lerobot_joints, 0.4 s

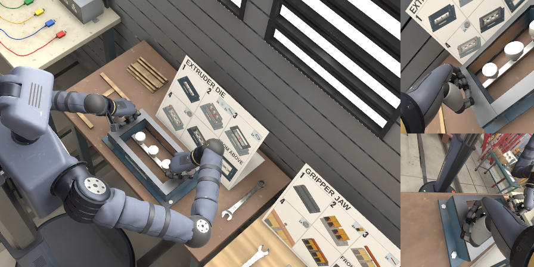R joints 53 47 -69 89 102 -88 -101, 425 -197 920, 0 -1 -100, -73 68 0, 6, tips 17 31 106, 18 61 107, 7 43 72, -10 40 64, -21 39 58. L joints 17 29 -49 125 6 -87 46, 426 101 920, 0 1 -100, -98 17 0, 5, tips 18 -31 106, 18 -60 107, 7 -43 72, -10 -40 64, -21 -39 58. Torso joints 800. Base. Camera -144 -776 2677, 37 33 -87, 74 -67 6
{"right_j1.pos": 52.6, "right_j2.pos": 46.7, "right_j3.pos": -69.2, "right_j4.pos": 89.5, "right_j5.pos": 102.4, "right_j6.pos": -88.2, "right_j7.pos": -100.8, "right_grip.pos": 6, "right_thumb_x.pos": 17.4, "right_thumb_y.pos": 30.8, "right_thumb_z.pos": 106.0, "right_index_x.pos": 18.2, "right_index_y.pos": 60.6, "right_index_z.pos": 107.2, "right_middle_x.pos": 6.5, "right_middle_y.pos": 43.2, "right_middle_z.pos": 71.9, "right_ring_x.pos": -9.7, "right_ring_y.pos": 40.3, "right_ring_z.pos": 64.0, "right_little_x.pos": -21.2, "right_little_y.pos": 39.4, "right_little_z.pos": 57.7, "left_j1.pos": 17.2, "left_j2.pos": 28.5, "left_j3.pos": -48.6, "left_j4.pos": 124.6, "left_j5.pos": 5.8, "left_j6.pos": -86.5, "left_j7.pos": 45.7, "left_grip.pos": 6, "left_thumb_x.pos": 17.9, "left_thumb_y.pos": -31.4, "left_thumb_z.pos": 105.8, "left_index_x.pos": 18.2, "left_index_y.pos": -60.2, "left_index_z.pos": 106.8, "left_middle_x.pos": 6.6, "left_middle_y.pos": -43.5, "left_middle_z.pos": 71.7, "left_ring_x.pos": -9.6, "left_ring_y.pos": -40.0, "left_ring_z.pos": 64.2, "left_little_x.pos": -20.9, "left_little_y.pos": -39.2, "left_little_z.pos": 58.1, "t1.pos": 799.7, "forward.pos": 0.0, "left.pos": 0.0, "turn_left.pos": 0.0}

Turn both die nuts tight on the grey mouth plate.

{"right_j1.pos": 42.6, "right_j2.pos": 60.3, "right_j3.pos": -64.1, "right_j4.pos": 103.9, "right_j5.pos": 97.8, "right_j6.pos": -57.1, "right_j7.pos": -61.3, "right_grip.pos": 0, "right_thumb_x.pos": 18.1, "right_thumb_y.pos": 37.3, "right_thumb_z.pos": 103.5, "right_index_x.pos": 19.6, "right_index_y.pos": 53.1, "right_index_z.pos": 103.9, "right_middle_x.pos": 6.5, "right_middle_y.pos": 43.2, "right_middle_z.pos": 68.0, "right_ring_x.pos": -9.7, "right_ring_y.pos": 40.3, "right_ring_z.pos": 59.7, "right_little_x.pos": -20.2, "right_little_y.pos": 40.4, "right_little_z.pos": 54.9, "left_j1.pos": 30.1, "left_j2.pos": 41.8, "left_j3.pos": -53.6, "left_j4.pos": 117.3, "left_j5.pos": 48.5, "left_j6.pos": -62.2, "left_j7.pos": -0.2, "left_grip.pos": 0, "left_thumb_x.pos": 18.1, "left_thumb_y.pos": -38.9, "left_thumb_z.pos": 102.9, "left_index_x.pos": 19.2, "left_index_y.pos": -52.3, "left_index_z.pos": 103.9, "left_middle_x.pos": 6.7, "left_middle_y.pos": -43.5, "left_middle_z.pos": 67.1, "left_ring_x.pos": -9.5, "left_ring_y.pos": -39.9, "left_ring_z.pos": 59.6, "left_little_x.pos": -20.6, "left_little_y.pos": -39.3, "left_little_z.pos": 54.4, "t1.pos": 799.8, "forward.pos": -0.1, "left.pos": 0.0, "turn_left.pos": 0.0}
